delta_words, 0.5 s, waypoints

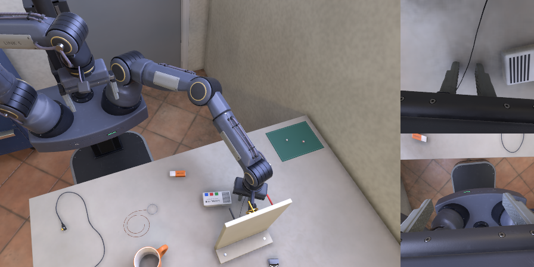R -264 632 518, 0 100 0, -91 0 -42, 110. L 224 1014 383, 0 100 -1, -98 0 21, 25. Base. Camera 1026, 5 83 55, 100 -6 0

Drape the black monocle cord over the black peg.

R right 0 tipaway 0 L down 2 tipaway 0 close 25
